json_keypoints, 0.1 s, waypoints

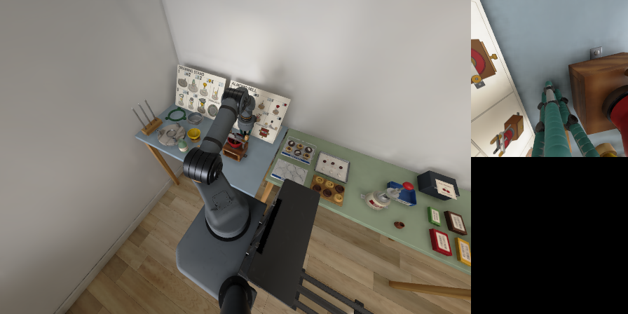R 257 -548 16, -1 0 -100, -50 86 0, 16. Camera -26 106 846, 27 -49 -83, -88 -48 0
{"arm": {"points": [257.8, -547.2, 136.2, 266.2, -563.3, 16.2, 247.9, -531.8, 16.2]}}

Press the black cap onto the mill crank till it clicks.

{"arm": {"points": [256.6, -547.3, 136.4, 261.9, -556.1, 16.4, 251.8, -538.8, 16.4]}}
